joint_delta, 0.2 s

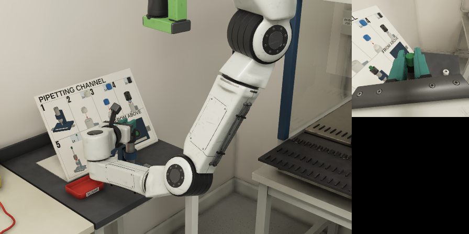R joints -76 23 73 73 -107 -67 -84, 839 7 190, 50 -86 -14, -86 -50 0, 19. Torso joints 579. Base. Camera -357 832 840, 70 -60 -40, -65 -76 0

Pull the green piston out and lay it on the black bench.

R479520520563505513436494 B500500500
